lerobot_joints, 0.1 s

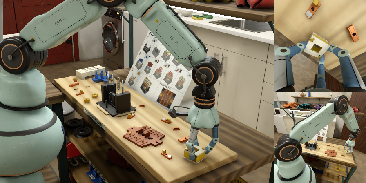R joints 48 46 83 8 46 -71, 374 -433 51, 0 0 -100, 95 32 0, 42, tips 0 -47 146, 20 14 150, -11 12 149. Torso joints 283. Base. Camera -238 -1069 589, 48 79 -37, 86 -52 0
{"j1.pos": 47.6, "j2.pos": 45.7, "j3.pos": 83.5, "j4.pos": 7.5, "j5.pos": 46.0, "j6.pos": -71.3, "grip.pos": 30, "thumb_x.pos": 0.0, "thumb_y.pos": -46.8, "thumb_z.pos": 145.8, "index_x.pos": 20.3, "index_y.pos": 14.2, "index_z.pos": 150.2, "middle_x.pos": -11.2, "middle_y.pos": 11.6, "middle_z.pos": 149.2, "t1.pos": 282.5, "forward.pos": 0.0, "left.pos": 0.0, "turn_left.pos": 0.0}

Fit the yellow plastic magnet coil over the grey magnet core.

{"j1.pos": 47.5, "j2.pos": 45.8, "j3.pos": 83.4, "j4.pos": 7.4, "j5.pos": 46.1, "j6.pos": -71.2, "grip.pos": 20, "thumb_x.pos": 0.0, "thumb_y.pos": -30.3, "thumb_z.pos": 144.3, "index_x.pos": 16.5, "index_y.pos": 8.1, "index_z.pos": 148.3, "middle_x.pos": -6.8, "middle_y.pos": 2.3, "middle_z.pos": 146.3, "t1.pos": 282.5, "forward.pos": 0.0, "left.pos": 0.0, "turn_left.pos": 0.0}
